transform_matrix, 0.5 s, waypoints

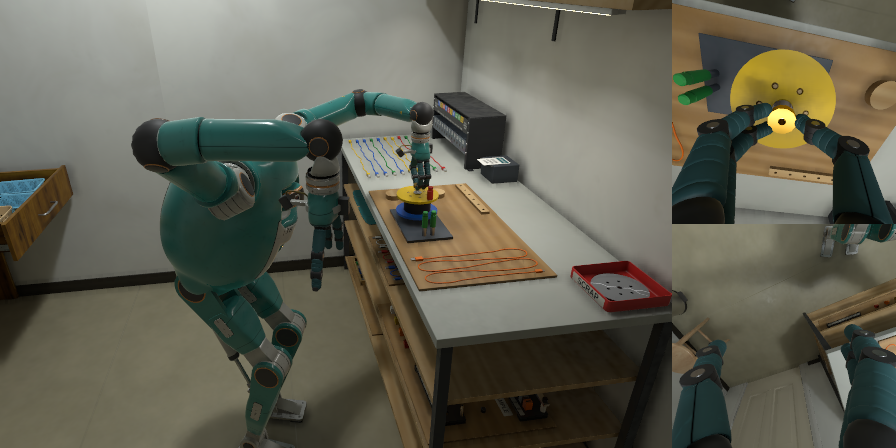R 367 -485 296, 0 0 -100, 0 100 0, 126, tips 0 -75 146, 12 74 147, -12 74 147. L 495 306 145, 0 -1 -100, -46 89 -1, 22, tips 0 20 145, 12 -21 147, -12 -19 146. Base. Camera 569 -1283 785, -20 87 -45, 98 21 -2
right matrix: -1.000 -0.001 0.000 0.367 -0.001 1.000 -0.001 -0.485 0.000 -0.001 -1.000 0.296; gripper: 0.126; thumb: 0.000 -0.075 0.146; index: 0.012 0.074 0.147; middle: -0.012 0.074 0.147
left matrix: -0.889 -0.458 0.003 0.495 -0.458 0.889 -0.006 0.306 0.000 -0.007 -1.000 0.145; gripper: 0.022; thumb: 0.000 0.020 0.145; index: 0.012 -0.021 0.147; middle: -0.012 -0.019 0.146
base: 0.000 0.000 0.000

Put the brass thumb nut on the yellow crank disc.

left matrix: -0.886 -0.465 0.003 0.495 -0.465 0.886 -0.006 0.306 0.000 -0.006 -1.000 0.134; gripper: 0.007; thumb: 0.000 0.011 0.142; index: 0.012 -0.014 0.144; middle: -0.012 -0.012 0.144
